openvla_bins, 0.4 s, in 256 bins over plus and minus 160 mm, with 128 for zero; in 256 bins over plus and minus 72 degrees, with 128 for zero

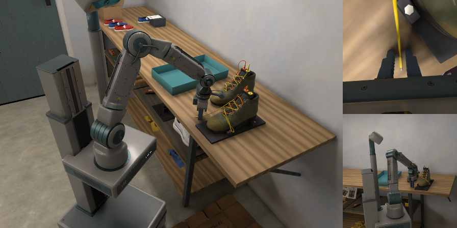R 146 11 1289, -5 78 63, -12 62 -78, 18. Base. Camera 820, 4 -78 -62

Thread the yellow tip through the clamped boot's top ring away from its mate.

128 128 128 128 129 128 0 128 128 128
